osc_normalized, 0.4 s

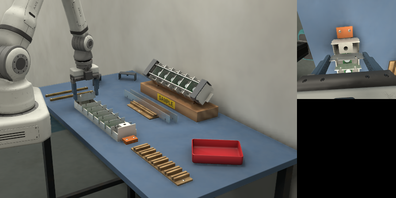R 359 243 65, 1 1 -100, 98 22 1, 86. Base. Camera 35 -1371 670, 33 87 -36, 94 -35 0

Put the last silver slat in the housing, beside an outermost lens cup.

[0.005, -0.006, -0.094, 0.000, 0.000, 0.000, -0.38, 0.000, 0.000, 0.000]
